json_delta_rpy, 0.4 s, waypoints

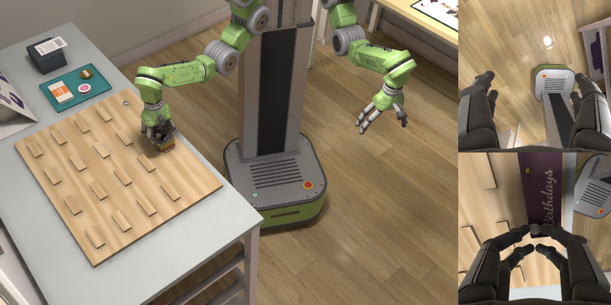R 284 -500 85, 0 0 -100, -34 94 0, 15, tips 18 -15 146, 18 16 146, -18 9 144, -18 -8 144. L 394 235 98, 0 0 -100, 0 -100 0, 126, tips 18 74 147, 18 -74 147, -18 -74 147, -18 74 147. Base. Camera 1410 -466 1285, -64 11 -76, 20 98 -2

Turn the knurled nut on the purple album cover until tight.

{"right": {"position": {"x": -1.2, "y": -16.1, "z": 0.0}, "rotation": {"roll": 0.0, "pitch": -0.4, "yaw": -53.1}, "grip": 0.01, "thumb": {"thumb_x": 0.0, "thumb_y": 4.6, "thumb_z": -1.6}, "index": {"index_x": 0.0, "index_y": -6.6, "index_z": -2.1}, "middle": {"middle_x": 0.0, "middle_y": -0.2, "middle_z": 0.0}, "ring": {"ring_x": 0.0, "ring_y": 0.2, "ring_z": 0.0}}, "left": {"position": {"x": 0.0, "y": 0.4, "z": -0.1}}, "base": {"forward": 0.3, "left": -0.4, "turn_left": 0.0}}
